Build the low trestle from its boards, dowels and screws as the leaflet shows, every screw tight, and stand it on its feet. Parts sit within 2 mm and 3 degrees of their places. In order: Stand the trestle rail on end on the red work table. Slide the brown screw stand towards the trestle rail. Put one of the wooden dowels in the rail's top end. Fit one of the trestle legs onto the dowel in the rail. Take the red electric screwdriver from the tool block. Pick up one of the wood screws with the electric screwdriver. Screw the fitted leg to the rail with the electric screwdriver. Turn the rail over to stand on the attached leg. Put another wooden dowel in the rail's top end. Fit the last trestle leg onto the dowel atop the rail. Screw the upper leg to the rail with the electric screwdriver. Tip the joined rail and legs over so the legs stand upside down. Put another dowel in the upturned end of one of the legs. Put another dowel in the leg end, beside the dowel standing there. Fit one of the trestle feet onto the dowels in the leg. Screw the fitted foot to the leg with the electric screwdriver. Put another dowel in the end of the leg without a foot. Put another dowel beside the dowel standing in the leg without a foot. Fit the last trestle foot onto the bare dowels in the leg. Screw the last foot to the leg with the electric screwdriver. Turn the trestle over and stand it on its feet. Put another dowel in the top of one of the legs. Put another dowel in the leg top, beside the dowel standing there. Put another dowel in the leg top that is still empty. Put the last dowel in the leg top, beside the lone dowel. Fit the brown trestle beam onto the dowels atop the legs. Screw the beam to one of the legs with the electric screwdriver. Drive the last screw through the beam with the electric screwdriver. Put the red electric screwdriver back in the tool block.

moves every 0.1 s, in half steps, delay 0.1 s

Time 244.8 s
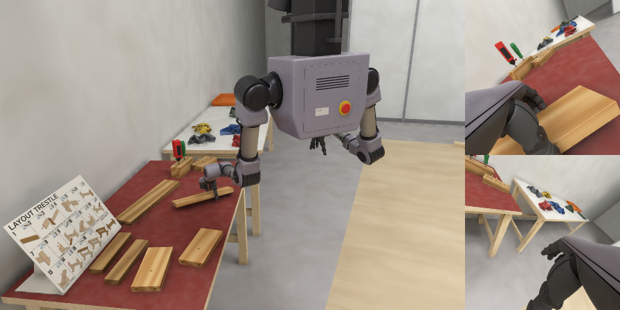C520 R606653679500600500464500593096t515488623i526605624m505606625r484606622l460602603e636623580 L455692640504599517542514410077t519513623i523421625m505422628r488457556l472460551e501625542

L500500500500500500500t499476505i500510499m499517495
Lt499500500i500501500m500501500
Lt500501500i500499500m500499500
hold
Lt500499500i500499500m500500499
Lm500499500
Lt500502499i500495500m500495499
Lt498500500i501489500m500492498r500502504l500501504
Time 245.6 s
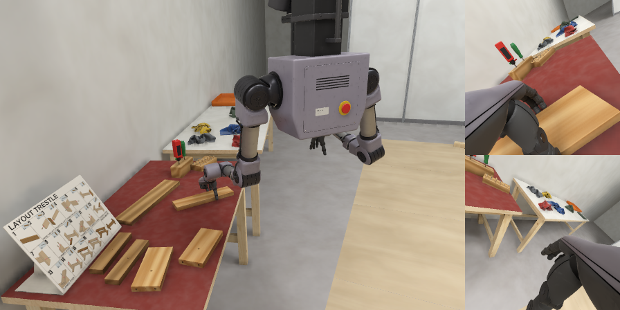C520 R606653679500600500464500593096t515488623i526605624m505606625r484606622l460602603e636623580 L455692640504599517542513410080t519515622i524419625m505420628r488457556l472460551e501625542

Lt497498501i502483500m500488498r500501505
Lt497497501i502483499m500485498r500501505l500501505
Lt498497501i501487499m500484499r500501505l500501504
Lt498497501m500486499r500501505l500501504
Lt498497501r500501504
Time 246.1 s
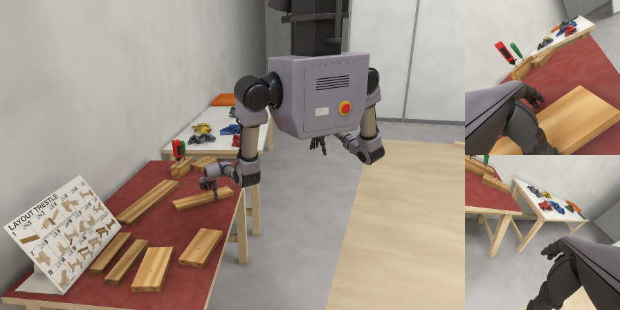C520 R606653679500600500464500593096t515488623i526605624m505606625r484606622l460602603e636623580 L455692640504599516542513410096t517515622i526397625m505401626r489459562l473462557e501625542

Lt498496501m500497500
hold
Lt499497501
hold
hold
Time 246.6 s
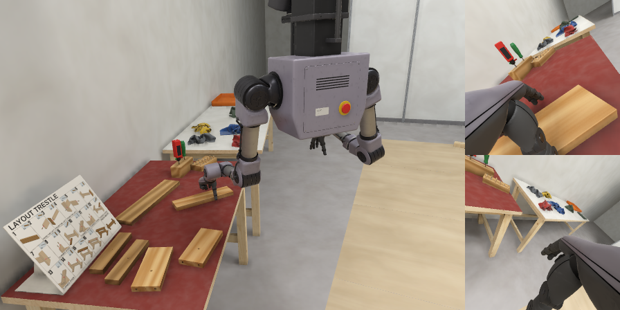C520 R606653679500600500464500593096t515488623i526605624m505606625r484606622l460602603e636623580 L455692640504599516542513410096t515512623i526395624m505393625r489460566l473462559e501625542

L500498500
L501498497
L501500496
L502500495t500499500
L502500493t501501500
L504500492
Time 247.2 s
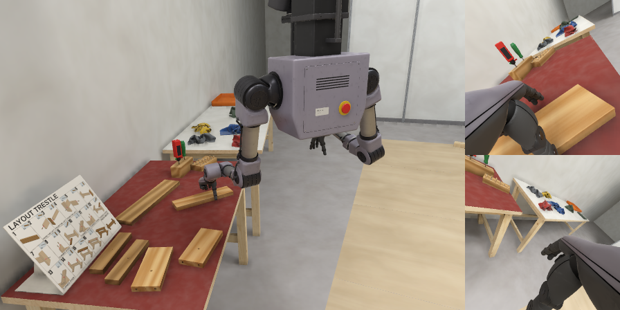C520 R606653679500600500464500593096t515488623i526605624m505606625r484606622l460602603e636623580 L455691639504599517542513410096t514510624i526395624m505393625r489460566l473462559e501626541

L504500492
L504498494t500501500
L502498495
L502500495
L502500493
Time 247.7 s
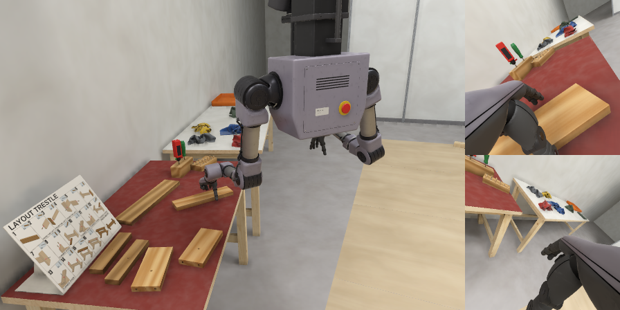C520 R606653679500600500464500593096t515488623i526605624m505606625r484606622l460602603e636623580 L456691637504599517542513410096t515512623i526395624m505393625r489460566l473462559e502626539

L504500494
L503500497
hold
hold
L500482500
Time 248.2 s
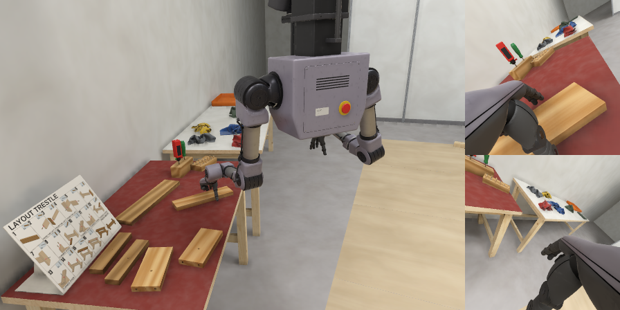C520 R606653679500600500464500593096t515488623i526605624m505606625r484606622l460602603e636623580 L457691636504599516542513410096t515512623i526395624m505393625r489460566l473462559e503627538

L496466499
L481454494492498501500
L462456488484496504500
L453462487481494505500
L455472487481494505500
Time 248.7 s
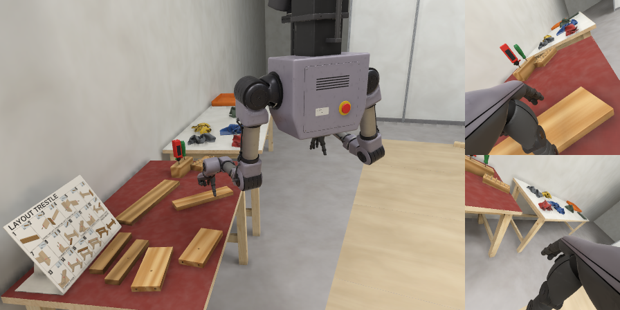C520 R606653679500600500464500593096t515488623i526605624m505606625r484606622l460602603e636623580 L453683635503599512543509410096t515512623i526395624m505394625r489460566l473462559e501627538

L467482491484494504500
L478490493490496502500
L490496497
L497500499498500501500
L500500500
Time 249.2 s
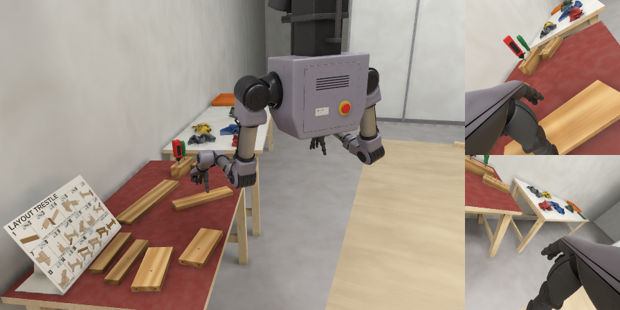C520 R606653679500600500464500593096t515488623i526605624m505606625r484606622l460602603e636623580 L445679632500600500547500412096t515512623i526395624m505394625r489460566l473462559e497625540

hold
hold
Lr500500501
Lr500502514l500502506
Lr500493537l500500526
Lr497456552l496475546
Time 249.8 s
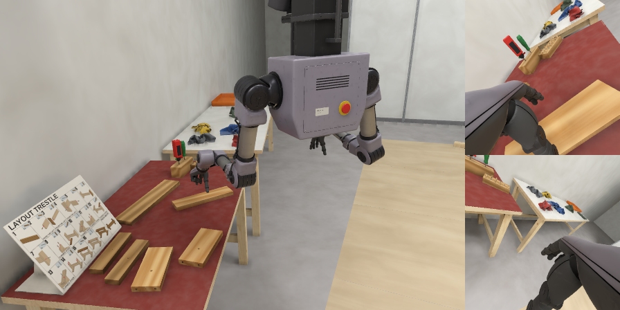C520 R606653679500600500464500593096t515488623i526605624m505606625r484606622l460602603e636623580 L445679632500600500547500412096t515512623i526395624m505394625r489461570l473463561e497625541

Lr495439540l489445539
Lr496450516l488442516
Lr498474500
Lr499488498l497486495
Ll499493497
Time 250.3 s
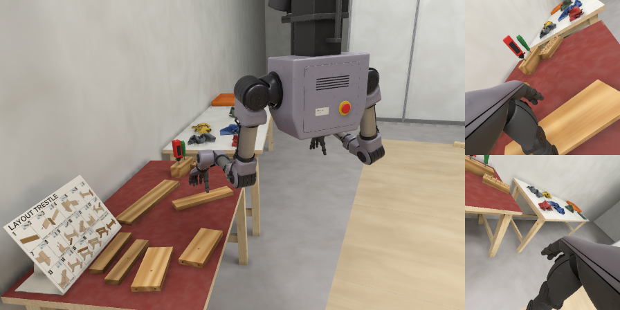C520 R606653679500600500464500593096t515488623i526605624m505606625r484606622l460602603e636623580 L445679632500600500547500412096t515512623i526395624m505394625r485400623l462405607e497625541

hold
Ll499497499
hold
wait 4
L500522500
L500544500
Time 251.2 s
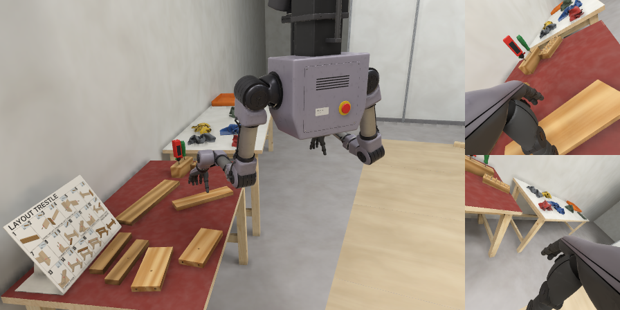C520 R606653679500600500464500593096t515488623i526605624m505606625r484606622l460602603e636623580 L445679632500600500547500412096t515512623i526395624m505394625r484394622l461400604e497625541

L500560500
L501560502
L501546502
L500530500
L499514498
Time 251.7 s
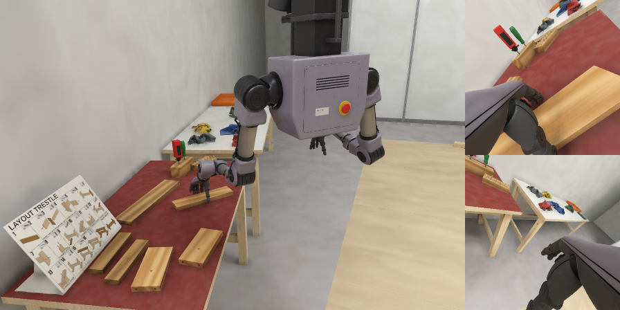C520 R606653679500600500464500593096t515488623i526605624m505606625r484606622l460602603e636623580 L445692632500600500547500412096t515512623i526395624m505394625r484394622l461400604e496625543

hold
hold
Lt500498501i500504501m500502500r500501500l500502501
Lt500495501i499507501m500505500r500505500l501504502
Li499506501l501504502
Lt500493501i500505500m500505500r500504500l501505502
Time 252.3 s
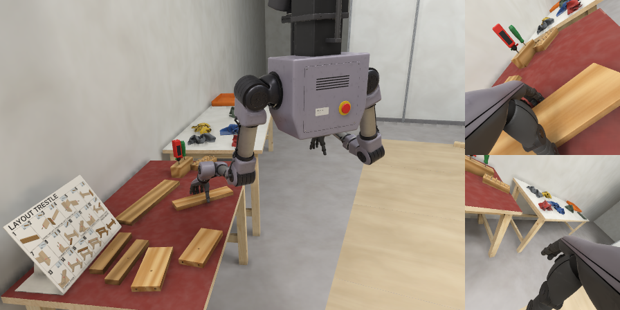C520 R606653679500600500464500593096t515488623i526605624m505606625r484606622l460602603e636623580 L445693632500600500547500412096t515510624i525401626m505397625r484397622l462404606e496625543

Li500504500m500505500r500504500l501505502
Li500504500m500505500r500504500l501505502
Lt500503500i500504500m500505500r500504500l501505501
Li500504500m500505500r500504500l501504500
Li500504500m500505500r500504500l501505500
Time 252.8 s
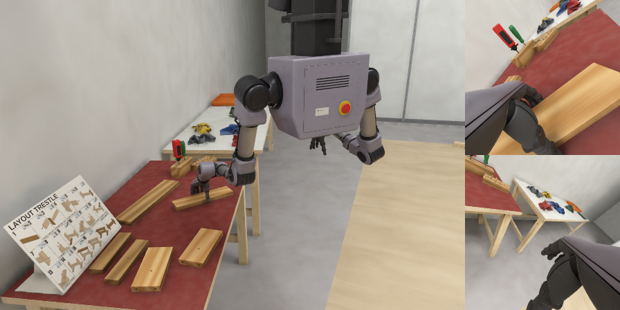C520 R606653679500600500464500593096t515488623i526605624m505606625r484606622l460602603e636623580 L445693632500600500547500412085t515506625i525407626m505405625r485403622l464413609e496625543

Li500499500m500505500r500504500l501505500
Lm500505500r500504500l501505500
Lm500501500r500504500l501505500
Lt500487503i500506501m500503500r500506500l499495500
Lt501469503i499516500m500507499
Lt502451498i498524498m500512498r500506500
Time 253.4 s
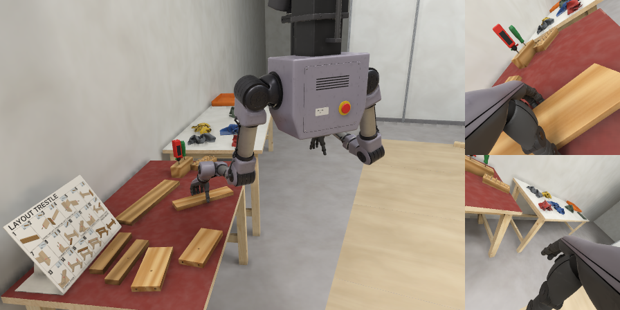C520 R606653679500600500464500593096t515488623i526605624m505606625r484606622l460602603e636623580 L445693632500600500547500412082t515506625i525408626m505410625r485410622l465419609e496625543

Lt503449495i498525497m500514498r500507500
Lt503451494i498527497m500515498r501508500
Lm500516498l500501500
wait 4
L499500503
hold
hold
hold
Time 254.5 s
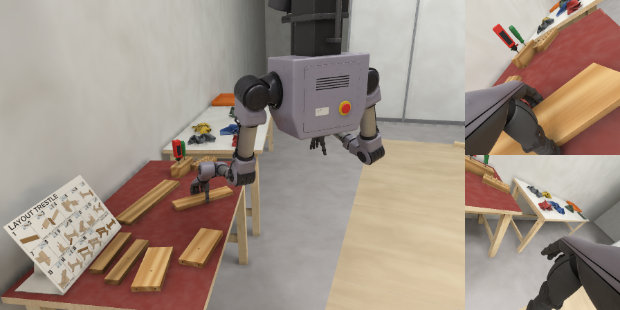C520 R606653679500600500464500593096t515488623i526605624m505606625r484606622l460602603e636623580 L445693632500600500547500412074t515499626i524410626m505410625r485410622l464414609e496625543

L501478502
L500454500
L495432493494504502500
L489428481488510507500
L485438471481518513500
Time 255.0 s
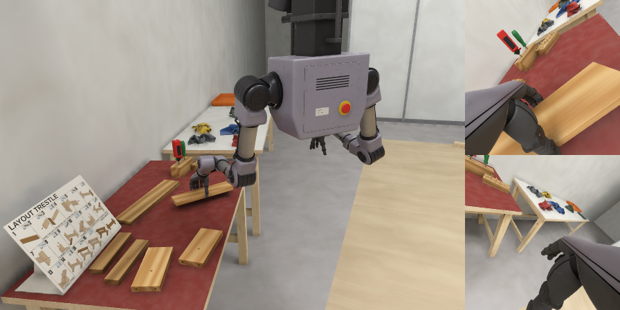C520 R606653679500600500464500593096t515488623i526605624m505606625r484606622l460602603e636623580 L445684631499600498545498411074t515499626i524410626m505410625r485410622l464414609e497625541

L482458462478522514500
L483470457474524516500
L480472456474524516500t502454494
L480474456474524516500
L481476458474524516500
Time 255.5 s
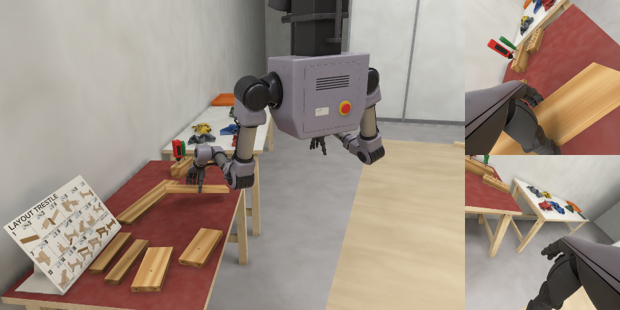C520 R606653679500600500464500593096t515488623i526605624m505606625r484606622l460602603e636623580 L440674620483596479528484405074t515499626i524410626m505410625r485410622l464414609e495626538

L481476458474524516500
L483476457474524516500
L483478459474524516500
L483480459473524514500
L484480461471524515500
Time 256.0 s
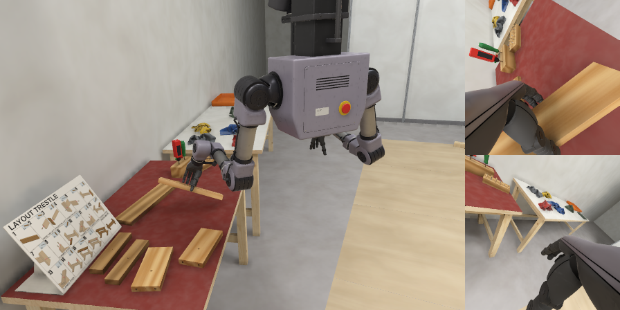C520 R606653679500600500464500593096t515488623i526605624m505606625r484606622l460602603e636623580 L435668608463586464510465407074t515499626i524410626m505410625r485410622l464414609e494626536

L485482463472524516500
L487484464474524516500
L487486464474524516500
L486486467474522516500
L488486468473522518500
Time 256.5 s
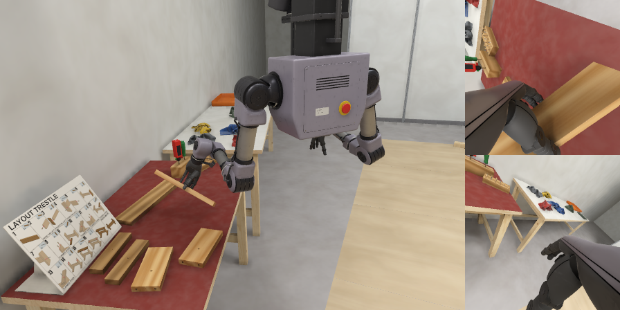C520 R606653679500600500464500593096t515488623i526605624m505606625r484606622l460602603e636623580 L430663598444570456497445417074t515499626i524410626m505410625r485410622l464414609e494627533

L491488469473522518500
L492490471472522516500
L491492474472522516500
L491492474472522516500
L492492473473522518500
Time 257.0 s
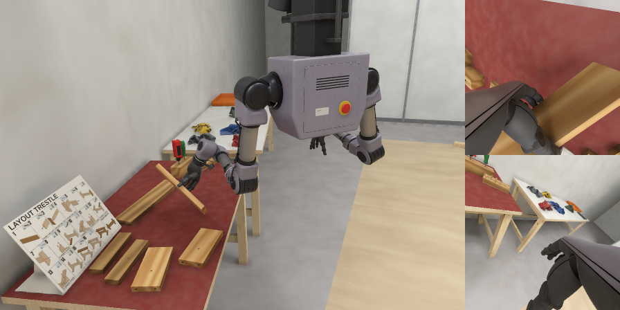C520 R606653679500600500464500593096t515488623i526605624m505606625r484606622l460602603e636623580 L427660590425548454492425434074t515499626i524410626m505410625r485410622l464414609e498627531

L494492477474522518500
L494494479472522516500
L494494479472520516500
L494494479473520518500
L497494480473522518500
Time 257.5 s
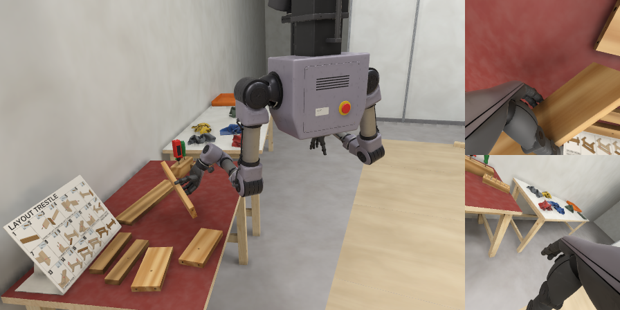C520 R606653679500600500464500593096t515488623i526605624m505606625r484606622l460602603e636623580 L424657584411525461494411456074t515499626i524410626m505410625r485410622l464414609e502628528

L498494482472522516500
L498494482472520516500
L497496486478516514500
L498498490483512512500
L498498494490508508500t504454495i498528497
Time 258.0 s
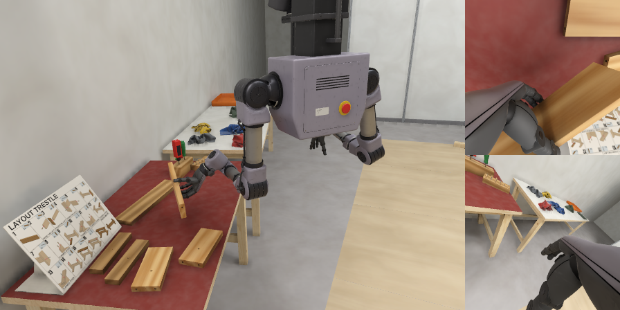C520 R606653679500600500464500593096t515488623i526605624m505606625r484606622l460602603e636623580 L424656580404505474501403478074t514499626i524410626m505410625r485410622l464414609e506629523

hold
L500498500
hold
L500498500
L499498496493504505500
L499496492486510509500
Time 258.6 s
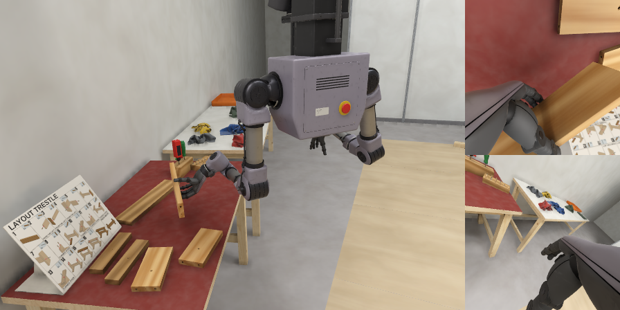C520 R606653679500600500464500593096t515488623i526605624m505606625r484606622l460602603e636623580 L424655580403502476503402481074t515499626i524410626m505410625r485410622l464414609e507629521

L500496489479514514500
L500494487474518516500
L499494485470520517500
L499494485470520517500
L500496487473520518500
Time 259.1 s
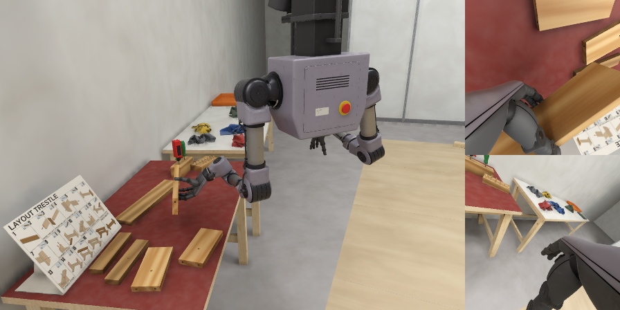C520 R606653679500600500464500593096t515488623i526605624m505606625r484606622l460602603e636623580 L423654578401487490513401499074t515499626i524410626m505410625r485410622l464414609e509629517

L500494489473518518500
L500494487470518517500
L500492489472518516500
L500494489472520516500
L500492489472520516500t502455495
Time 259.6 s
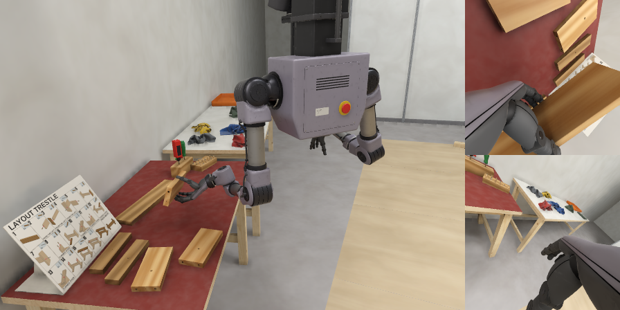C520 R606653679500600500464500593096t515488623i526605624m505606625r484606622l460602603e636623580 L424652576405472512530407520074t515499626i524410626m505410625r485410622l464414609e509628509

L500492489470518517500
L501492491471518519500
L501494491471518519500
L501492491470518517500
L501492491470518517500
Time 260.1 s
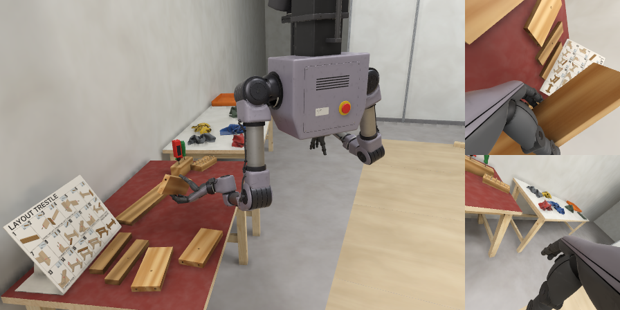C520 R606653679500600500464500593096t515488623i526605624m505606625r484606622l460602603e636623580 L424650574414464536548421537074t514499626i524410626m505410625r485410622l464414609e507627500

L502490493470518517500
L502492493472518516500
L500492494472518516500
L500492494470518517500
L502492495470518517500t505455495
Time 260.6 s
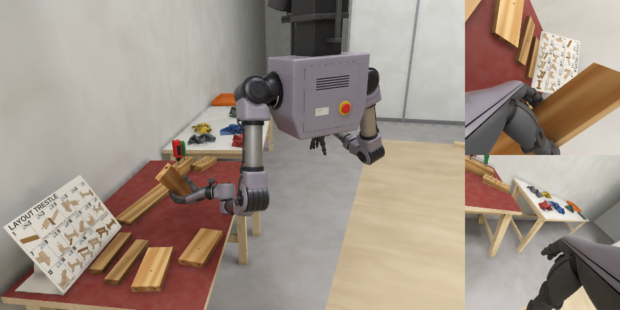C520 R606653679500600500464500593096t515488623i526605624m505606625r484606622l460602603e636623580 L425648573427465559565440546074t514499626i524410626m505410625r485410622l464414609e504624491

L502494495469518515500
L502494495469518515500
L500494494470518517500
L501496496470516517500
L503500497470516517500
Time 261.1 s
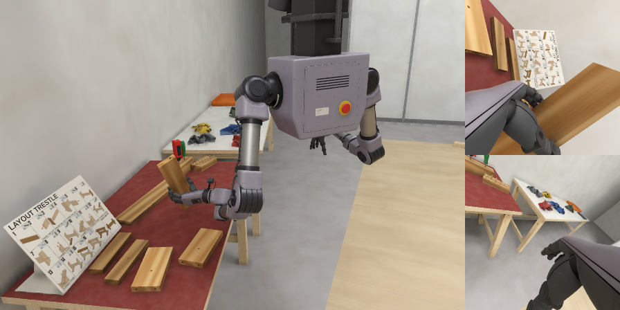C520 R606653679500600500464500593096t515488623i526605624m505606625r484606622l460602603e636623580 L427647572443475578580464548074t515499626i524410626m505410625r485410622l464414609e498620482

L503502497471518515500
L502504495471518515500
L501504496472516516500
L501504497473514514500
L502504499477512513500
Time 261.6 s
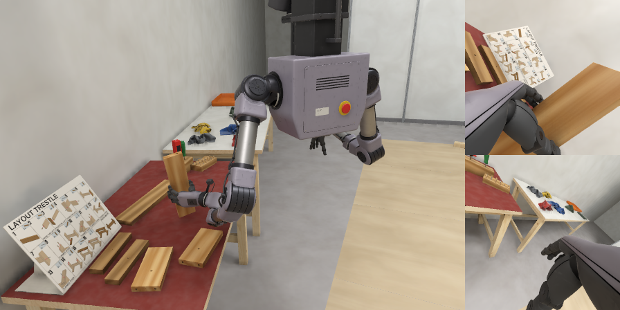C520 R606653679500600500464500593096t515488623i526605624m505606625r484606622l460602603e636623580 L428648572458490590591489541074t515499626i524411626m505410625r485410622l464414609e492615475

L502504499484508508500
L501502497489506506500
hold
hold
hold
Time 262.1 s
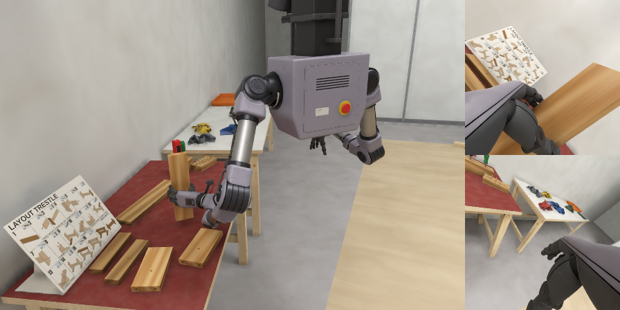C520 R606653679500600500464500593096t515488623i526605624m505606625r484606622l460602603e636623580 L429650571465500594594501535074t515499626i524411626m505410625r485410622l464414609e488612472

hold
hold
L500504500
L499510498500498500500
L499516498
L499518498499498498500
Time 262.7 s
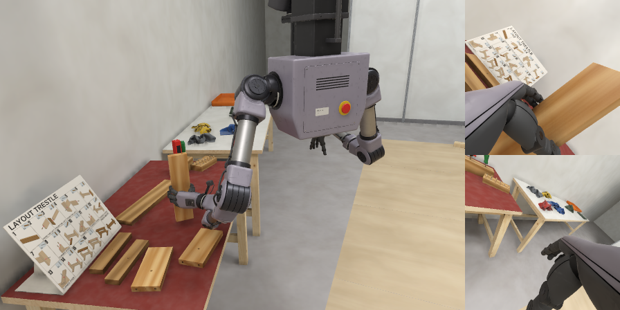C520 R606653679500600500464500593096t515488623i526605624m505606625r484606622l460602603e636623580 L429651571464500593593501536074t515499626i524411626m505410625r485410622l464414609e489613472

L499522498
L499522498
L499518498
L497514499
L498508501
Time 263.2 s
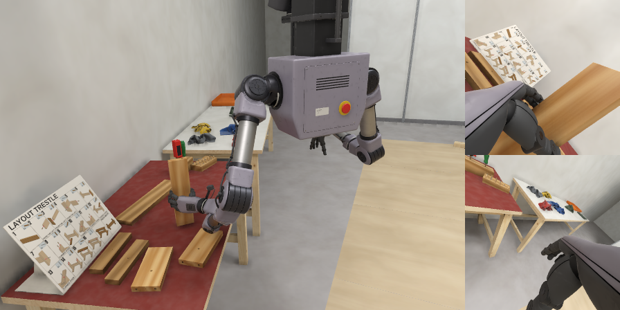C520 R606653679500600500464500593096t515488623i526605624m505606625r484606622l460602603e636623580 L429656571464500593593500536074t515499626i524411626m505410625r485410622l464414609e490615474

hold
L500502500
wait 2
Lt504459497i498525498m499513499r500506500
Lt503469499i499520499m499510500r500505500
Lt502479501i499516500m499508500r500503500
Lt501487501i499511500m499505500
Lt500491501i500508500m499504500
Lt500493501i500506500m499503500
Lt500495501i500504500r500502500
Lt500496501i500503500
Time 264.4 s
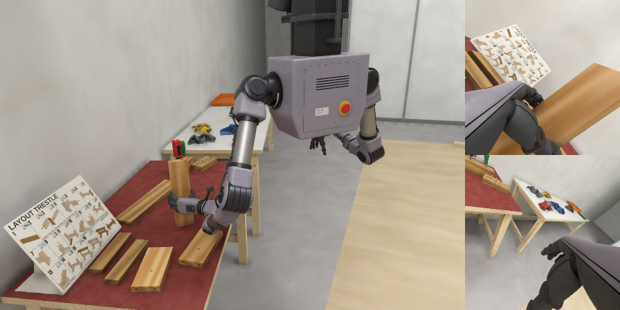C520 R606653679500600500464500593096t515488623i526605624m505606625r484606622l460602603e636623580 L428657571464501593593500536077t515503625i524410626m505410626r485410622l464414609e490615475

L502500499t500496501m500502500
Lt500497501i500502501
L500500500m500501500
Lt500496500i500503500m500502500r500501500
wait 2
Li500502500
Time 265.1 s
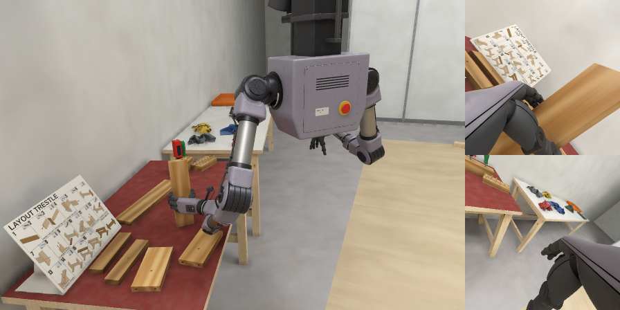C520 R606653679500600500464500593096t515488623i526605624m505606625r484606622l460602603e636623580 L428657571464501593593500536078t515503625i524411626m505410626r485410622l464414609e490615475

Lt500499500i500501500m500501500
Lt500500501i500499500m500499500r500499500
Lt500501500l500499500
Li500499500m500499500r500499500
Lt500501500i500499500m500498500r500498500l500499500
Lt500502500i500497500m500497500r500497500
Lt500503499i500496500m500496500r500496500l500499500
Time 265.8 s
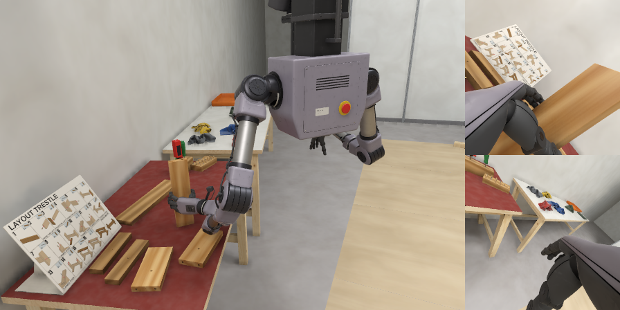C520 R606653679500600500464500593096t515488623i526605624m505606625r484606622l460602603e636623580 L428657571464501593593500536081t515505625i525409626m505409626r485409622l464413609e490615475

hold
Lt500502499i500495500m500495500r500495500l499497499
Lt500502500i501494500m500494500r499494500l499494498
Ll498492497
Lt500499500l499493497
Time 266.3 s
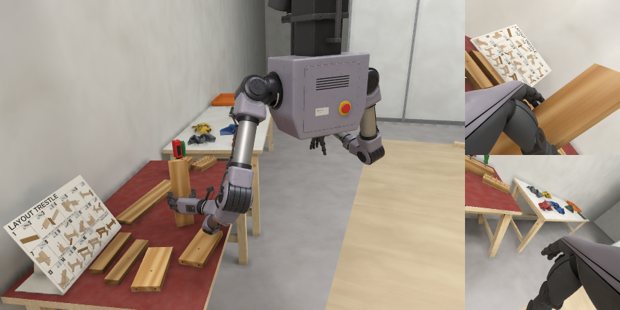C520 R606653679500600500464500593096t515488623i526605624m505606625r484606622l460602603e636623580 L428657571464501593593500536092t515509624i525401626m505402626r485402622l463409608e490615475

Ll499495498
Lt500499500
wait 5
L502500499
hold
hold
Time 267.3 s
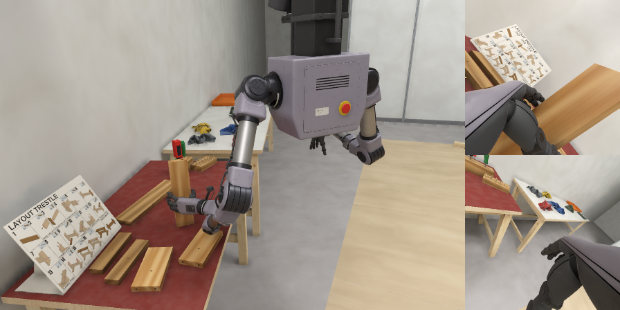C520 R606653679500600500464500593096t515488623i526605624m505606625r484606622l460602603e636623580 L428657571464501593593500536093t515508624i525400626m505399626r484400622l461401605e490615475

hold
L507500478t500502500i500497500m500497500r500497500l500498499
L517500453t500505499i501495499m500494500r499494500l499496498
L528498424500498500500
L532490416504498501500
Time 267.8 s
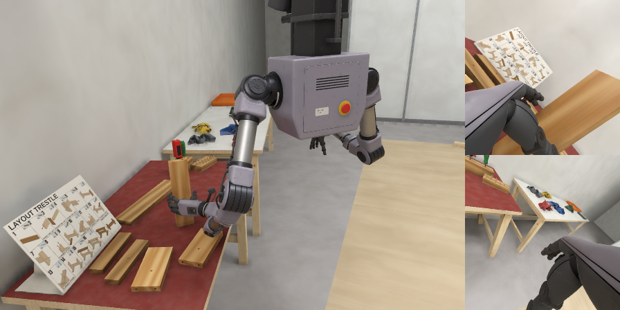C520 R606653679500600500464500593096t515488623i526605624m505606625r484606622l460602603e636623580 L431657564463501593593500537096t515511623i526395625m505395626r484395622l460399604e491613472

L519468434518496498500
L500444466531496497500
L488430490539494497500
L484430497541492496500
L486430497539492497500
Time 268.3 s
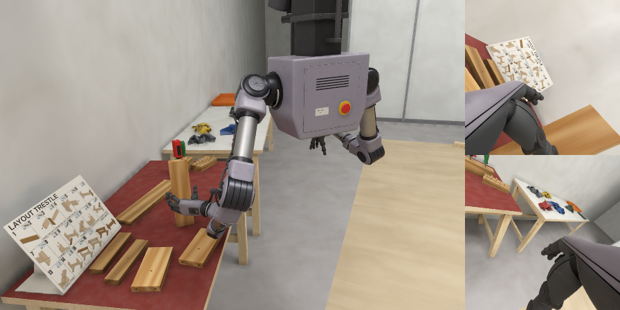C520 R606653679500600500464500593096t515488623i526605624m505606625r484606622l460602603e636623580 L432645553459482590591489539096t515512623i526394624m505394626r484394622l460398603e491605462

L486430497539492497500
L484430497539492497500
L485432499539494497500
L487432498539494497500
L487434498539492497500
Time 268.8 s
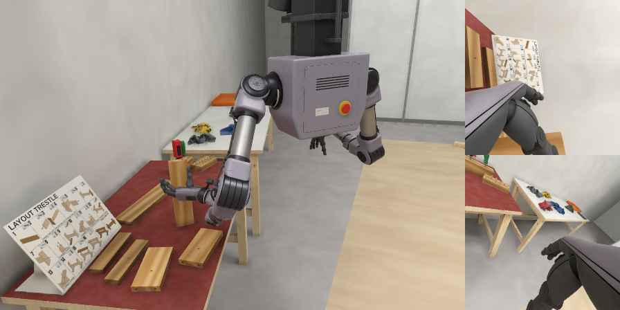C520 R606653679500600500464500593096t515488623i526605624m505606625r484606622l460602603e636623580 L428625551453454576588472538096t515512623i526394624m505394626r484394622l460398603e488604461

L487434498541492496500
L487436500539494497500
L488436502539494497500
L488438502539492497500
L491442503539492497500
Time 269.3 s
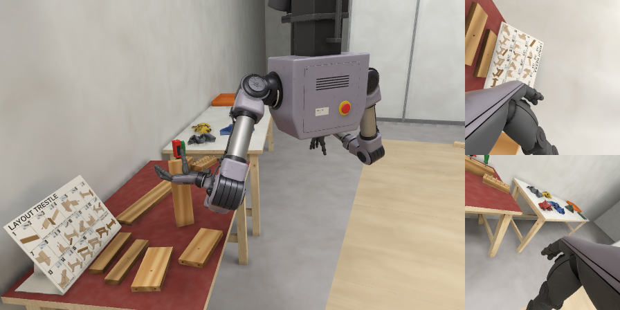C520 R606653679500600500464500593096t515488623i526605624m505606625r484606622l460602603e636623580 L425607550447433552585457531096t515512623i526394624m505394626r484394622l460398603e484604463

L491442503540492498500
L491446503540492498500
L491448505540494498500
L492450507540494498500
L493452509538492499500
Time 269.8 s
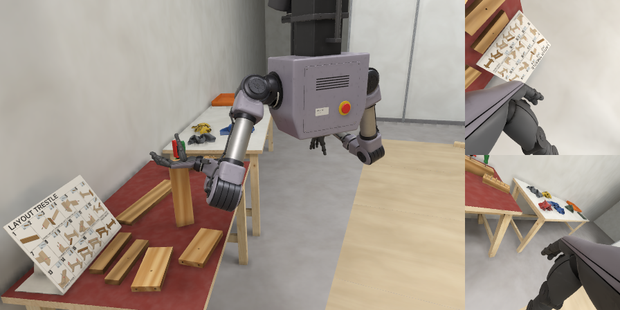C520 R606653679500600500464500593096t515488623i526605624m505606625r484606622l460602603e636623580 L422593550443421523582446519096t515512623i526394624m505394626r484394622l460398603e482609470

L491458512539492497500
L492464513540494498500
L492470513538494499500
L493474515538494499500
L492482520540494498500
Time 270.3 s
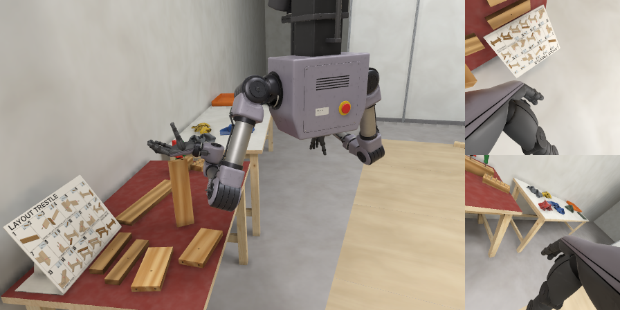C520 R606653679500600500464500593096t515488623i526605624m505606625r484606622l460602603e636623580 L420583552441419491581441504096t515512623i526394624m505394626r484394622l460398603e481617484

L491492522540492498500
L490500525538492499500
L490506525538494499500
L492512524538494499500
L492516524537494497500
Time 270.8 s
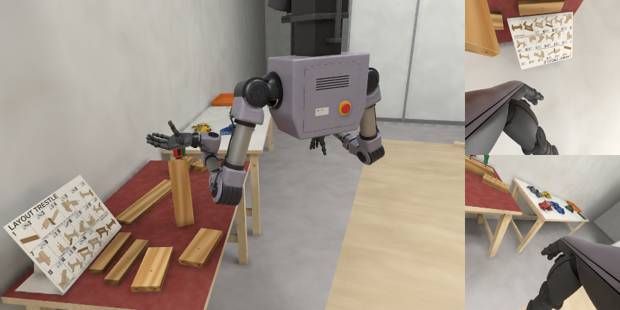C520 R606653679500600500464500593096t515488623i526605624m505606625r484606622l460602603e636623580 L417582557442429460580442488096t515512623i526394624m505394626r484394622l460398603e482624503

L492520526537494497500
L491526527540492498500
L490530525540492498500
L491532522537494497500
L493534522539494497500
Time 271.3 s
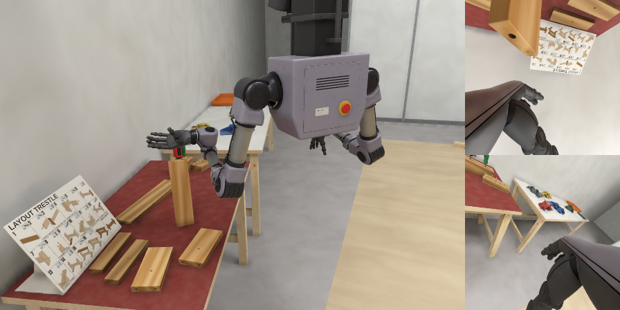C520 R606653679500600500464500593096t515488623i526605624m505606625r484606622l460602603e636623580 L415589562445448434581447474096t515512623i526394624m505394626r484394622l460398603e484626519

L493534522537492497500
L493532522535494498500
L495526517529494498500
L497518510520496497500
L498512507513498500500
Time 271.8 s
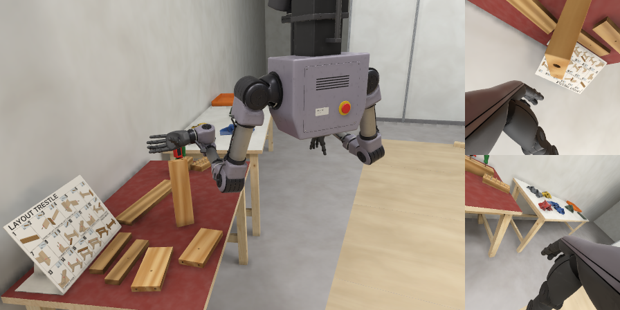C520 R606653679500600500464500593096t515488623i526605624m505606625r484606622l460602603e636623580 L414598567449471419582455464096t515512623i526394624m505394626r484394622l460398603e485625530

L499506503506500500500
hold
hold
hold
B503499498
B512496493
